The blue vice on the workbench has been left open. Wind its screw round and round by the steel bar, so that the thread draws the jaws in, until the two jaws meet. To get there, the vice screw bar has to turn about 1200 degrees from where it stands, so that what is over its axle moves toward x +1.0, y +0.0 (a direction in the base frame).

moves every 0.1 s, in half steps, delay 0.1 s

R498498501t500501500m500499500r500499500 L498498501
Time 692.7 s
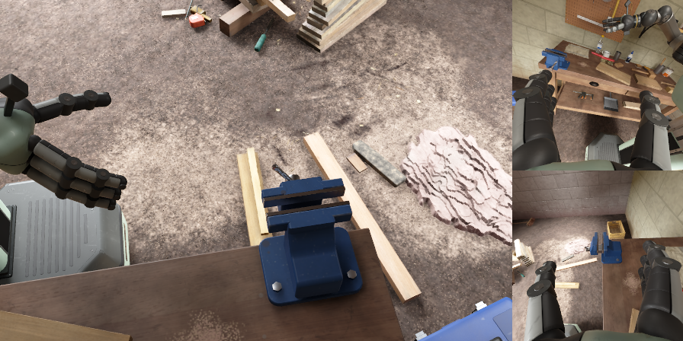C557 R454640353587546519522500402126t500425645i523574647m500574647r477574647e326622305 L445646479509523403404476485126t500576645i523426647m500426647r477426647e374662572

Rt500499498m500496500r500496500
Rt500504501m500481505r500481505
R496498502t500506501m500479505r500479505
Rt500508502m500479504r500479504
Rt500508502m500479502r500479502
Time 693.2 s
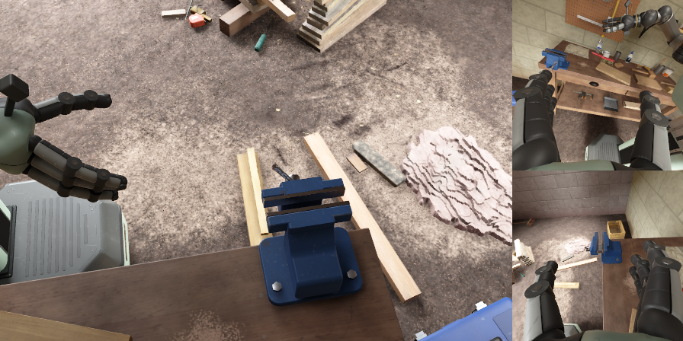C557 R454640353587546519522500402110t500429646i523574647m500556651r477556651e327622305 L445646479509524403404476485126t500576645i523426647m500426647r477426647e374662572

Rt500508502m500479501r500479501
Rt500508501m500479500r500479500
Rt500508501m500479498r500479498
Rt500507500m500480497r500480497
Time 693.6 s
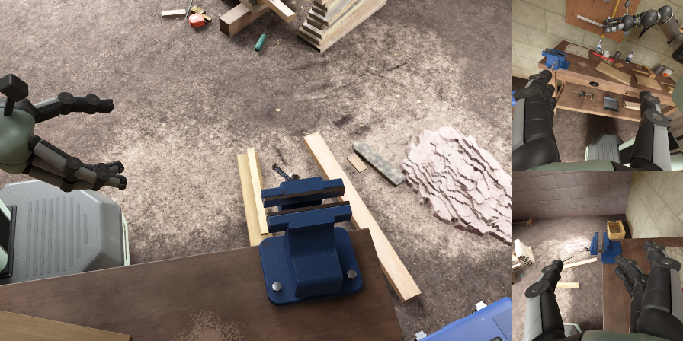C557 R454640353587546519522500402073t500438648i523574647m500529652r477529652e327622305 L445646479509523403404476485126t500576645i523426647m500426647r477426647e374662572

Rt500508500m500480496r500480496
Rt500510499m500481494r500481494
Rt500511498m500481493r500481493
Rt500512498m500482492r500482492
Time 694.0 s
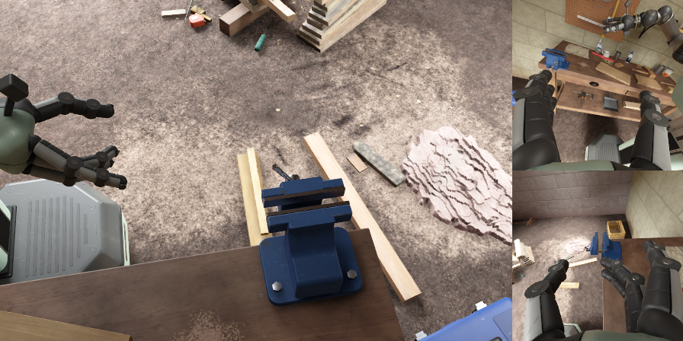C557 R454640353587546519522500402040t500448647i523574647m500506646r477506646e327622305 L445646479509523403404476485126t500576645i523426647m500426647r477426647e374662572

Rt500509498m500485492r500485492
R501500502m500489493r500489493e508512494
R512508512m500493494r500493494e538544488 Le500500500
R522516521501502497500m500495494r500495494e564560486
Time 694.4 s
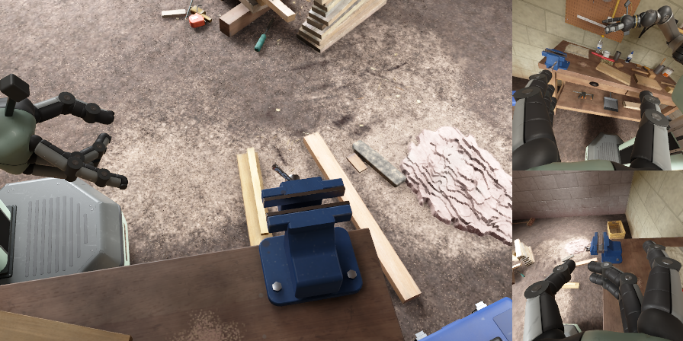C557 R454640353587546519521500402018t500456645i523574647m500492638r477492638e327623305 L445646479509523403404476485126t500576645i523426647m500426647r477426647e374662572

R527520523m500496495r500496495e560548487 L498500501
R521518519501502497500m500497495r500497495e555550496
R513512516m500497495r500497495e552558499
R509508516499502498500m500497495r500497495e551552502
